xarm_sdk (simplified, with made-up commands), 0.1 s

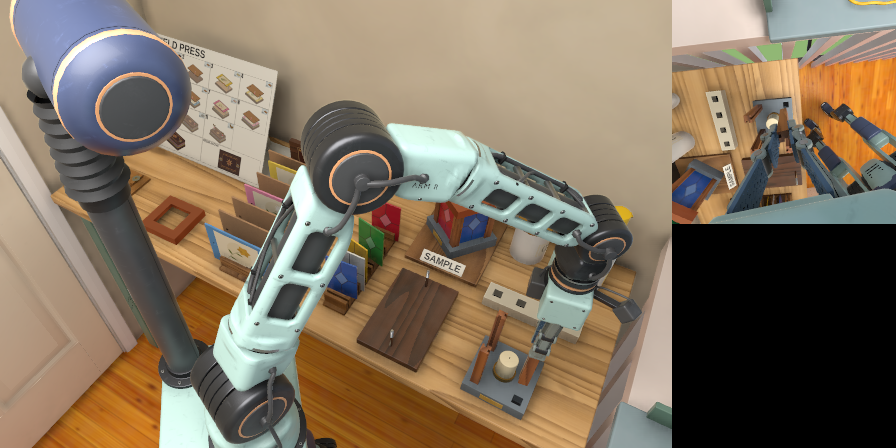R 503 50 1042, -1 0 -100, -53 -85 0, 16. Base. Camera 117 -354 1846, 9 67 -73, 98 -17 -3
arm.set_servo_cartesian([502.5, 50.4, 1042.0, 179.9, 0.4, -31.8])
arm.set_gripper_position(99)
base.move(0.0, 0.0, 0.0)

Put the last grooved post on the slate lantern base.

arm.set_servo_cartesian([499.9, 41.6, 1005.2, 180.0, -0.1, -40.1])
arm.set_gripper_position(8)
base.move(-0.1, 0.0, 0.0)
